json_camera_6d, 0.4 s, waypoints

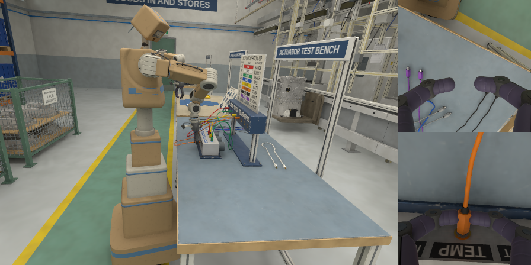R -17 72 1405, 6 94 33, -13 -32 94, 8, tips 0 -13 130, 0 12 129. L -162 -277 1786, -5 95 31, -56 -28 78, 22, tips 0 19 130, 0 -19 131. Base. Camera 550, 5 -95 -32
{"right": {"position": [-0.017, 0.072, 1.405], "rotation": [-0.990, 0.097, -0.105, -0.131, -0.320, 0.938], "gripper": 0.008, "thumb": [0.000, -0.013, 0.130], "index": [0.000, 0.012, 0.129]}, "left": {"position": [-0.162, -0.277, 1.786], "rotation": [-0.826, 0.135, -0.547, -0.561, -0.285, 0.777], "gripper": 0.022, "thumb": [0.000, 0.019, 0.130], "index": [0.000, -0.019, 0.131]}, "base": [0.000, 0.000, 0.000]}

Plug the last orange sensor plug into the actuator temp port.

{"right": {"position": [-0.007, 0.071, 1.406], "rotation": [-0.990, 0.102, -0.102, -0.130, -0.320, 0.939], "gripper": 0.000, "thumb": [0.000, 0.001, 0.119], "index": [0.000, -0.009, 0.116]}, "left": {"position": [-0.161, -0.276, 1.786], "rotation": [-0.826, 0.134, -0.547, -0.561, -0.285, 0.777], "gripper": 0.022, "thumb": [0.000, 0.020, 0.130], "index": [0.000, -0.020, 0.131]}, "base": [0.000, 0.001, -0.001]}
